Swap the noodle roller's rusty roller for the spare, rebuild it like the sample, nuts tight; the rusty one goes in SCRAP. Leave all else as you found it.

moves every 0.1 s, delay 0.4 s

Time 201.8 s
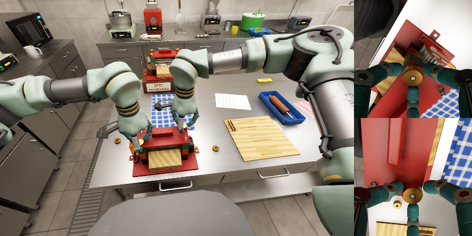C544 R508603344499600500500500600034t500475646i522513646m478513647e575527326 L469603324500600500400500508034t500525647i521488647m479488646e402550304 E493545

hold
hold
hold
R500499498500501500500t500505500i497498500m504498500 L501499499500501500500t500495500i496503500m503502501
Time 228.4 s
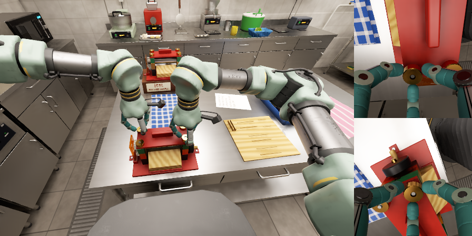C544 R510601329500600500434500425030t500477647i520511646m480511646e579551329 L467601338501600500563499423031t500523647i520488646m479488646e409523302 E493545

R500499498500423500500 L500499498500423500500e499505501
R500498498500423500500 L500499498500423500500i501500500
R500498498500423500500 L500498498500423500500
R500498499500423500500 L500499499500422500500
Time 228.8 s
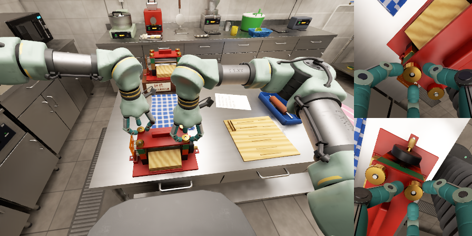C544 R510600329500600500517501401032t500476647i521512646m479512646e580543328 L467600339500600500600500500033t500524647i521488646m478488646e409525303 E493545

R500499499500422500500 L500499499500422500500
R500499499500422500500 L500500499500422500500
R500500499500422500500 L500500499500422501500
R500501499500423500500 L500501498500422501500
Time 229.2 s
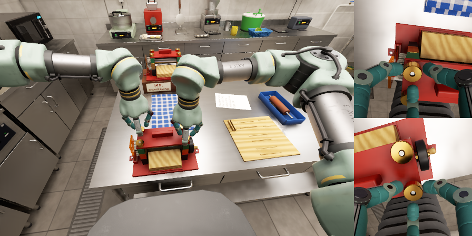C544 R510600329500600500587500451034t500475647i522512646m479512646e580537327 L467600338500600500563500578034t500524647i521488646m479487647e408526303 E493545

R501503499500423500500 L500503499500423500500
R501504499500423500500 L500504499500423500500
R500504499500422500500 L500504499500423500500
R500503499500422500500 L500503499500422500500
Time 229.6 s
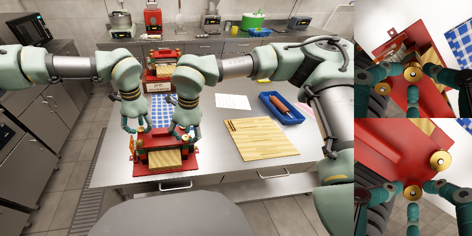C544 R510600329500600500593500537034t500475647i522512646m479512646e580532327 L467600338500600500479500598034t500524647i522488646m479487647e407529303 E493545

R500501499500422500500 L501501498500422500500
R500500499500427500500 L501500499500426500500
R500499498500447500500 L500499498500447500500
R500499498500471500500 L500499499500471500500
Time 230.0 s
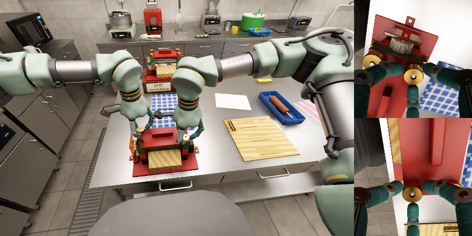C544 R510602329500600500531500595034t500475647i522512646m479512646e579528326 L467602338500600500411500546034t500524647i522488646m479487647e406534304 E493545

hold
hold
hold
hold
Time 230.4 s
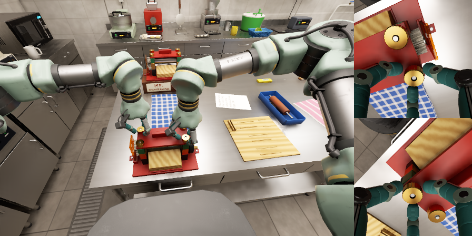C544 R510602329500600500451500587034t500475647i521512646m479512646e578525325 L467602338500600500406500465034t500524647i522488646m479487647e406539305 E493545

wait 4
R501499499500501500500t500505500i496498500m504498500 L500499498500501500500t500495500i496502500m504503500
R501499499500502500500 L500499498500502500500
Rt500505500m504498500 Lt500495500m504503500
R500499499500502500500t500501500m501499500 L500499499500503500500t500501500i496502500m500500499
R500499499500502500500t500505497i494496497m505497497 L501499499t500495498i495503498m507504497
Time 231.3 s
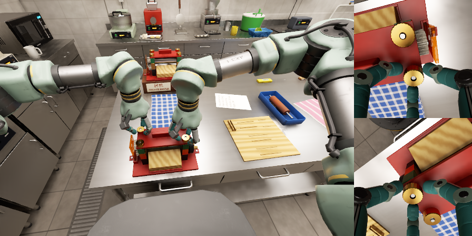C544 R510603329500600500443500582034t500475647i521512646m479512646e578525325 L467603338500600500410500457034t500524647i522488646m479487647e406539305 E493545

R500499499500507500500t500510495i488493494m512493494 L501499499500507500500t500490496i490506495m513508494
R500499499500525500500t500514494i484491492m515491492 L501499499500525500500t500487494i488507493m515509492
R500498499500547500500 L501498499500547500500t500490496i491505496m512506495
R500498499501563500500 L501498499500563500500i492505496
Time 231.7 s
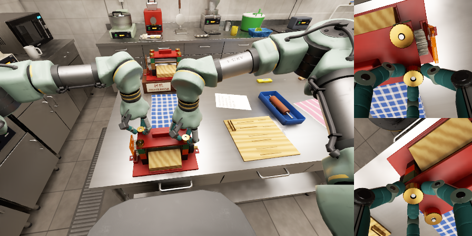C544 R510603329500600500445500583027t500479647i519511647m482511647e578525325 L467602338500600500409500459028t500522647i518490646m480489647e406539305 E493545

R500498499501570500500 L501498499501570500500t500489496i490506495m514506494
R500498499501572500500t500511495i487492493m512494494 L501498499501572500500t500488495i488507494m515507493
R500499499500573500500t500510496i489493494m511495495e502516504 L501498498500573500500t500487494i487508493m516508492
R500498499500573500500t500509496i490494495m510495496 L501498499500573500500
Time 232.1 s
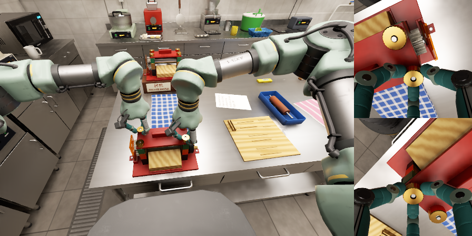C544 R510603329500600499465501594024t500480646i518510646m483509645e578526325 L467603338500600499402500481024t500520646i516490646m482490646e406538305 E493545

R500499500500573500500t500510496i488493494m511494495 L501498499500573500500
R500499500501573500500t500512495i486492493m513493493 L501498498500573500500
R500499500501573500500i486491492m514492492 L501498498500573500500
R501499499501573500500t500512494 L501498498500572500500
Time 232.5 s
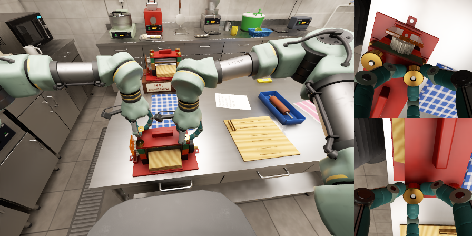C544 R510603329500600500544500590024t500480646i518510646m483510646e579530326 L467603338499600500419499558024t500520647i517491646m482490646e407534304 E493545

R501499500500573500500 L501498499500572500500
R501498500500572500500 L501498498500573500500
R501498499500572500500 L501498498500573500500
R501498499501573500500 L501498498500573500500
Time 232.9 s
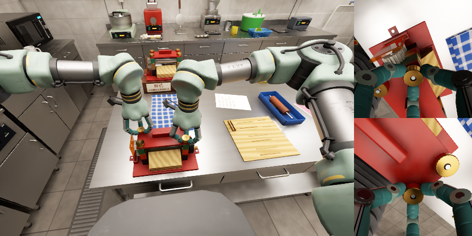C544 R510603329500600500596500528024t500480646i517510646m483509646e580535327 L467603338499600500488500599024t500520646i517491646m483490646e408531304 E493545

R501499499501573500500 L501498498500573500500
R501499499500573500500 L501498498500573500500
R501499499500573500500 L501498498500573500500t500491496i490505495m510505495
R501498499500573500500e497521502 L501498499500572500500t500490496i488506494m512507494
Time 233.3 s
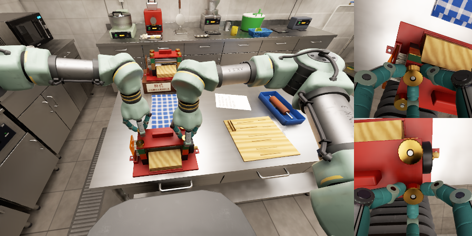C544 R510603329499600500585500448024t500480646i517510646m483509646e581540328 L467603338500600501566500576024t500520646i517491646m483490646e408528303 E493545

R501498499500573499500 L501498499500572500500t500489495i487507493m513508493
R501499499500572500500 L501499499500572500500t500492497i490506495m511506495
R501498498500572500500 L500498499500573500500
R501498498500572500500 L501498499500573500500m511505495
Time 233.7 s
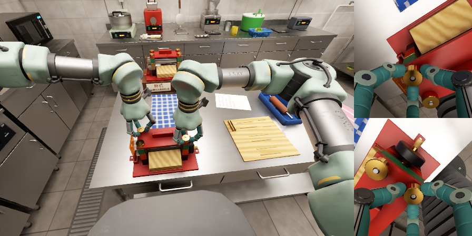C544 R510603329499600500519500402024t500480646i517510646m483510646e581545328 L467603338500600501600500502024t500520646i517490646m483490646e409526303 E493545

R501499498500573500500 L501498499500573500500i491507495
R500499498500573500500t500512495i486490492m514493493 L501499498500573500500t500491496i490507495m512506494
R500498498500569500500t500510496i487491493m513494494 L501499498500569500500t500490495i489508494m515507493
R500498498500549500500t500508497i490493495m509496496 L501499498500550500500t500488495i487509493m516507492
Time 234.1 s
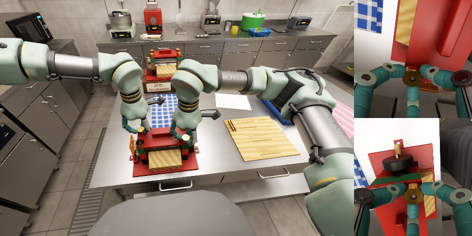C544 R510603329500600500440500420024t500480646i517510646m483510645e580552329 L467603338500600500569500428024t500520646i517489646m482490646e410524303 E493545

R500498498500527500500t500510496i489493494m511495495 Lt500488494i486509492m517508491
Rt500511495i487492493m512494494 L501498499
Rt500513494i485491492m514493493
hold
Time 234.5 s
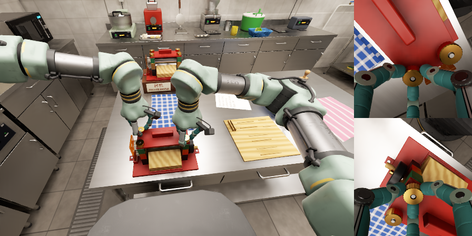C544 R510603329500600500400500490024t500480646i518510646m483510645e579558329 L467603338500600500494500400024t500520646i517490646m482490646e410522302 E493545

hold
R500498498500492500500t500506498i493495497m507496497 L501498498500493500500t500494498i493505497m509504497
R500498498500483500500t500499500i500499500m501500500 L501498498500484500500t500499500i499500500m501500500
R500497498500462500500t500498500i501501500m499501500 L501497498500463500500t500501500i501499500m499499500
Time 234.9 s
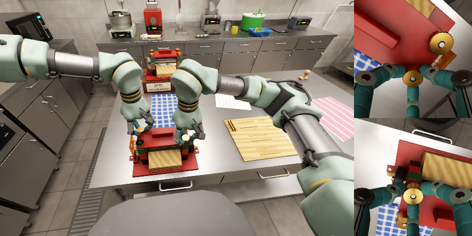C544 R510603329500600500401500514024t500480646i518510646m483510646e578560329 L467603338500600499470500404024t500519646i516490645m482490646e410522302 E493545

R500496499500443500500t500497500i503501500m498502500e504485500 L501496498500443500500t500503500i502498500m498499500
R501494499500429500500e502479500 L501494499500429500500t500502499
R501493499500424500500 L500493499500424500500
R501494499500423500500 L499495499500423500500m499500499
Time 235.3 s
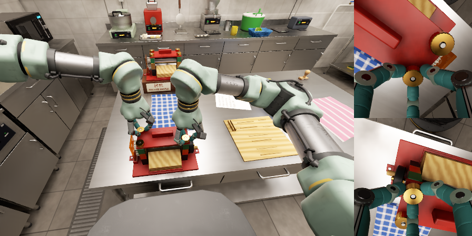C544 R510603329500600500400500508025t500479646i518510646m482509646e578559329 L467603338500600499476499403025t500520646i517490646m482489647e410522302 E493545

R500495499500423500500m499501500 L499495499500422500500e500501500
R500496499500423500500 L500496499500422501500t500501501i501500500e501501501
R500498499500423500500 L500497499500422501500
R500498499500422500500t500499500i501501500 L501499498500422501500i502500500
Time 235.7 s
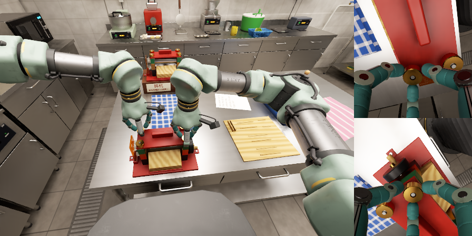C544 R510602329500600500419500441030t500476646i520511646m481511646e579553329 L467602338500600500545499410030t500523646i519488646m479488647e410523303 E493545

R500499499500422500500m499500500 L500499499501422500500t500501500m500500501
R500498499500422500500 L500499498501422500500
R500498498500423500500 L500499499501422500500i501500501
R500498498500423500500 L500499498500422500500
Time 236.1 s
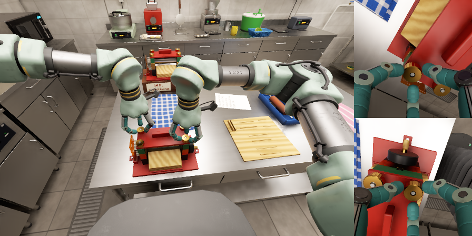C544 R510601329500600501495501400031t500476646i521511646m480512646e580545329 L467601338500600500598500478031t500524646i520488646m479488646e409523302 E493545

R500499498500422500500 L500499499500422500500
R501499499500422500500 L500498499500423500500
R501499499499422500500 L500499499500423500500
R500500499500423500500 L500500499500422500500
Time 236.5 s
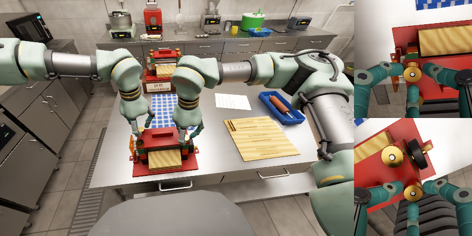C544 R510601329500600500574500433033t500475646i521512646m479512646e580539328 L467601338500600501578500562033t500525647i521488646m479488647e408525303 E493545

R500502499500422500500 L500502499500422500500
R500503499500422500500 L500503499500422500500
R500504499500422500500 L500504498500422500500
R500503499500423500500 L500504498500422500500
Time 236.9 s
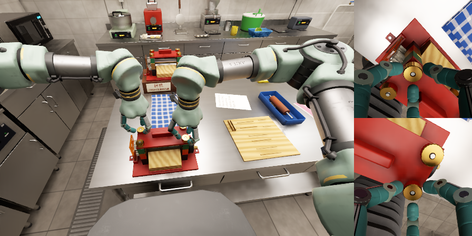C544 R510601329500600500599500516033t500475646i521512646m479512646e580533327 L467601338500600500501500600033t500525647i522488647m479488647e408528303 E493545

R500503499500423500500 L501503498500422500500
R500501499500422500500 L501501499500423500500
R500500499500426500500 L500500499500427500500
R500499499500447500500 L500499499500447500500e501507502
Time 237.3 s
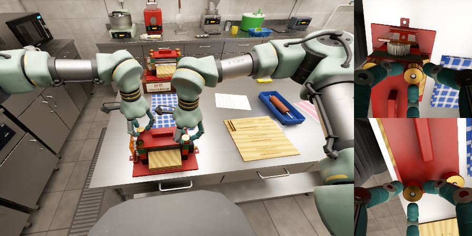C544 R510602329500600500550500587033t500475646i521512646m479512646e579529326 L467602338500600500423500563033t500525647i522488647m479488647e407532304 E493545

R500499499500471500500 L500499499500471500500
hold
L501499499500498500500
hold
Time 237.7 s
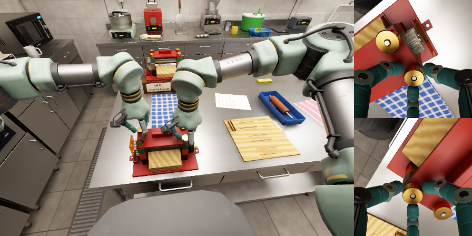C544 R510603329500600500465500594033t500475646i521512646m479512646e578526325 L467603338500600500402500481033t500525647i522488647m479488647e406537305 E493545

hold
R500498498500501500500t500505500i497498500m503498500 L500499498500501500500t500495500i495503500m505503500
R500498498500502500500 L500498498500502500500
R500498498500503500500m503498500 Lt500495500i495503500m505503500
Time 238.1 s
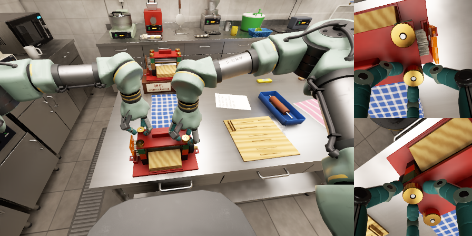C544 R510603329500600500442500582033t500475646i521512646m479512646e578525325 L467603338500600500410500456033t500525647i522488647m479488647e406538305 E493545

Rt500499500i497498501m504498501 L500498499500503500500t500498499i497502498m504502498
R500499499500503500500t500501499i499500500m500501500 Lt500494496i492504495m510506494
R500499499500506500500t500507497i494497497m506497497 L500499499500507500500t500491496i489506494m513508493
R500499499500525500500t500512495i488493493m511494493 L500499498500525500500
R500499499500546500500t500515494i484491492m515491492 L500498498500547500500m511507494
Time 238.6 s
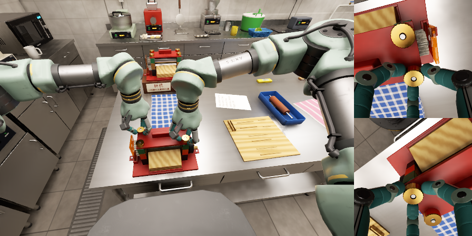C544 R510603329500600500444500583028t500478647i519511646m481510646e578525325 L467603338500600500409500458027t500521647i518490647m481489648e406538305 E493545

R500499499500564500500e503514503 L500498499500563500500i491506496
R500498499501570500500t500513495m513491493 L500498499500570500500m512506494
R500498499501573500500i485493493 L500498499500572500500
R500498499501573500500m513490493 L500498499500573500500
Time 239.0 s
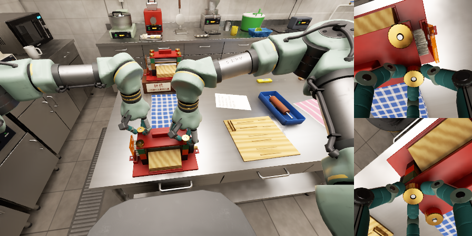C544 R510603329500600499451501587025t500479646i518510646m483510646e578526325 L467603338500600499406500466024t500520646i516490646m482490646e406537305 E493545

R501499500500573500500 L500498499500573499500
R501499500500573500500 L501498499500573499500
R501499499500573500500 L501498499500573499500
R501499499500573500500 L501498499501573500500i491507495
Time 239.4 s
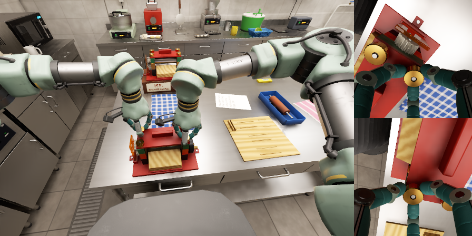C544 R510603329500600500523500597024t500480646i518509646m483510645e579529326 L467603338499600499408500539024t500521646i516490646m482490646e407534304 E493545

R501499499500572500500 L501498499501573500500
R501499499500572500500 L501498499501573500500t500491496i489508494m513508494
R501499499501573500500 L501498499500573500500i490507495m512507494
R501499499501573499500 L501498499500573500500t500490495i488508493m513508493
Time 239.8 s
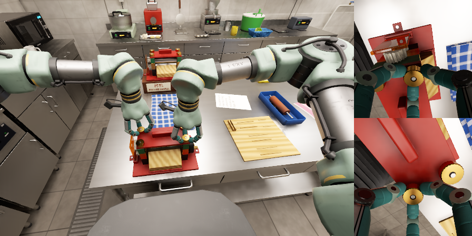C544 R510603329500600499588500548024t500480646i517509646m483510646e580533327 L467603338500600500467500594024t500520646i517490646m482490646e408530304 E493545

R501499499500573499500e500519503 L502498499500573500500t500489495i487509493m514509492
R500499498500573500500 L502498498500572500500t500490496i488508494m513509493
R501499498500573500500i485493492m514490492 L502498498500572500500t500489495i487509493m514510492
R501499498501573500500 L502498498500573500500i486509492m515510492
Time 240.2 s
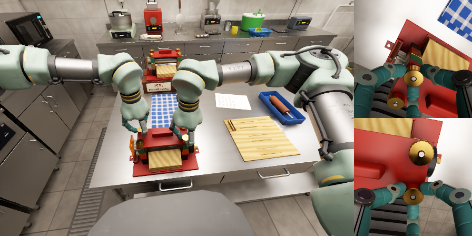C544 R510603329499600500595501467024t500480646i517510646m483510646e581538328 L467603338500600501548500588024t500520646i517491646m483490646e408528303 E493545

R501499498500572500500 L501498498500573500500
R500499498500572500500 L501498498500573500500
R500499498500572500500 L501498498500573500500
R500499499500573500500 L501498498500573500500
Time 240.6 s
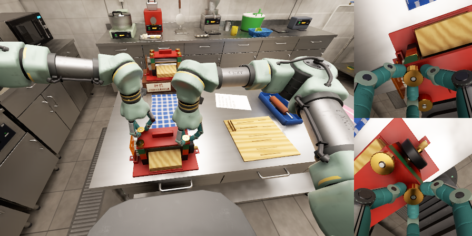C544 R510603329500600500539500408024t500481646i517510646m483510646e581544328 L467603338500600500597500524024t500520646i517490646m483489646e409526303 E493545

R500499499500573500500 L501498498500573500500
R500499499500573500500e494523501 L501498497500573500500
R500499499500573500500 L501498498500573500500e505496501
R500499499500569500500 L501498498499569500500t500489495i487510493m516510491
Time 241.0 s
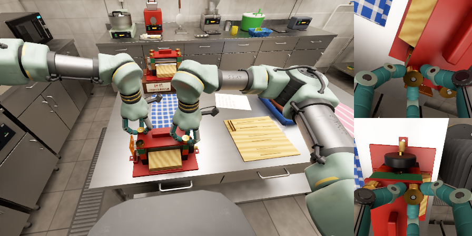C544 R510603329500600500458500409023t500481646i517510646m483510646e580550329 L467603338500600500583500444024t500520646i516490646m483490646e409524302 E493545

R500498499500550500500 L500498498499549500500
R500499499 L500498498500527500500
Lt500491496i490509494m513509493
L500498498t500492496i492508495m512508494
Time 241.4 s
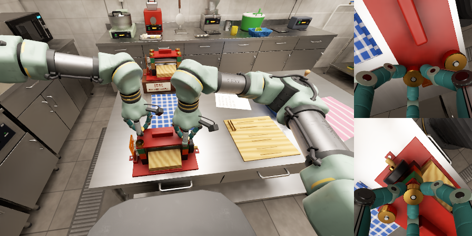C544 R510603329500600500405500470023t500481646i517510646m483510646e579556329 L467603338500600500514500401024t500520646i516490646m482490646e410522302 E493545

Lt500491496i490509494m514509493
Lt500489495i489510493m515509492
R500498499500497500500t500506498i492497497m507494497 L500498498500496500500t500494498i494505497m508505496
R500498499500490500500t500501500i499500500m501500500 L500498498500490500500t500499500i500499500m500500501
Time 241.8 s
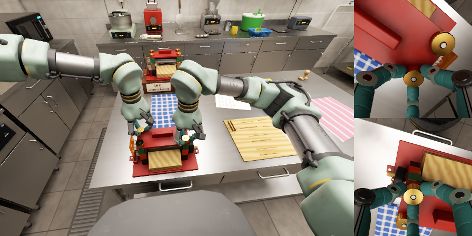C544 R510604329500600500401500513024t500481646i517510646m483510646e578561329 L467604338500600500471500404024t500520646i516490646m482490646e411522302 E493545

R500497499500475500500t500499500i501501500m499501500 L500497498500474500500t500502500i501499500m499499500
R500496499500453500500t500498500i502501500m498502500e503489500 L500495498500453500500t500503500i502498500m498499500
R500494499500436500500t500497499i503501499m498502499 L500494498500435500500i502499500m498500499
R500493499500426500500 L500493498500426500500
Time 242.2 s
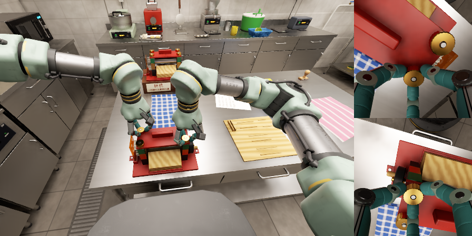C544 R510603329500600500401500513024t500480646i518510646m483510646e578561329 L467604339500600500471500404024t500520646i516491646m482490646e411522302 E493545

R500494498500424500500 L500495498500423500500i502499500m498500500
R500494498500423500500m500499500 L500495498500423500500
R500495499500423500500i500500501m499500501 L500496499500423500500m499500500
R500497499500423500500t500499500i500500501 L500497499500423500500i501499500
